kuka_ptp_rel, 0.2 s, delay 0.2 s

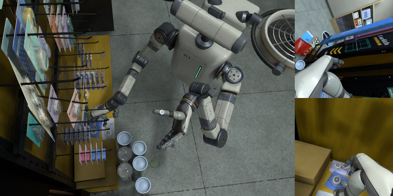R joints 8 21 -17 90 -18 -56 87, 521 -259 93, 42 13 -90, 61 -77 17, 46, tips 15 5 124, 15 88 126, 6 44 74, -10 40 66, -21 39 60. L joints 65 21 -31 131 5 -101 154, 499 96 640, 81 -53 24, -58 -72 38, 96, tips 15 12 123, 21 -106 124, 4 -106 125, -13 -107 122, -28 -104 102. Torso joints 29. Camera 741 181 1381, -37 -22 -90, -62 78 6

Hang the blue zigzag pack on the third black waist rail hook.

R: PTP_REL {A1 1.73, A2 -0.68, A3 0.63, A4 -6.29, A5 2.12, A6 4.32, A7 2.66}
R: GRIP(45.5)
